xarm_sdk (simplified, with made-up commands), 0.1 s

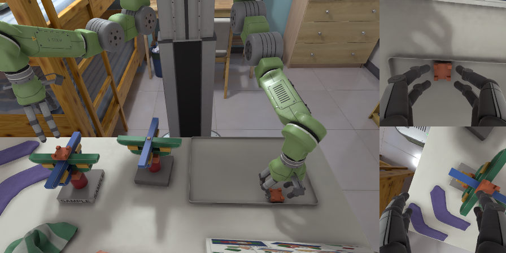R 448 -455 226, 0 0 -100, 92 39 0, 126, tips 18 -74 147, 18 74 147, -18 74 147, -18 -74 147. L 632 236 46, 0 0 -100, -6 -100 0, 48, tips 18 32 146, 18 -32 146, -18 -32 147, -18 32 147. Base. Camera 1000 -44 688, -73 3 -69, 6 100 -3
right.set_servo_cartesian([447.5, -455.1, 226.2, 179.9, -0.2, 112.7])
right.set_gripper_position(850)
right.move_thumb(18.4, -73.8, 146.7)
right.move_index(18.4, 73.7, 146.7)
right.move_middle(-18.4, 73.7, 146.7)
right.move_ring(-18.4, -73.7, 146.7)
left.set_servo_cartesian([631.8, 236.4, 46.0, 179.9, 0.1, -3.7])
left.set_gripper_position(326)
left.move_thumb(18.2, 32.3, 146.3)
left.move_index(18.4, -32.0, 146.3)
left.move_middle(-18.4, -32.2, 146.7)
left.move_ring(-18.4, 32.0, 146.7)
base.move(0.0, 0.0, 0.0)

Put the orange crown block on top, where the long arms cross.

right.set_servo_cartesian([447.8, -454.8, 226.1, 179.9, -0.2, 112.7])
right.move_index(18.4, 73.6, 146.7)
right.move_middle(-18.4, 73.6, 146.7)
left.set_servo_cartesian([631.9, 237.6, 30.0, 179.9, 0.2, -3.7])
left.move_thumb(18.1, 32.3, 146.3)
left.move_index(18.4, -32.1, 146.2)
left.move_middle(-18.4, -32.5, 146.7)
left.move_ring(-18.4, 32.9, 146.8)
